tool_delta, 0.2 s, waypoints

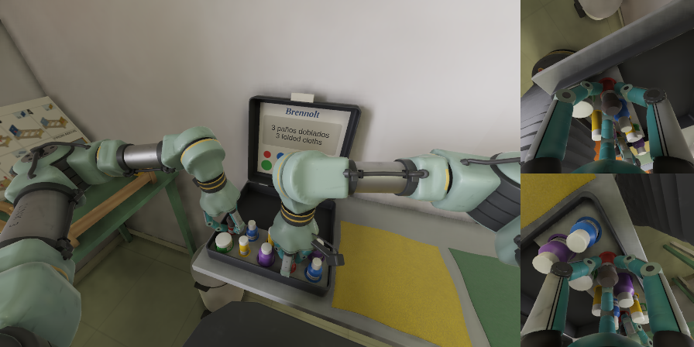R 67 425 249, 0 100 0, -98 0 -18, 22, tips 0 -18 146, 17 10 147, -16 9 147. L -77 426 348, 16 99 5, 23 -9 97, 22, tips 0 20 146, 15 -8 147, -17 -9 146. Base. Head 20 36. Camera 477, 0 59 81, 100 0 0

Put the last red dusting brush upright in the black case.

R500500500500500500486t500500501i499500500m501500500 L500500500500500500486t500499500i499500500m501500500 B500500500
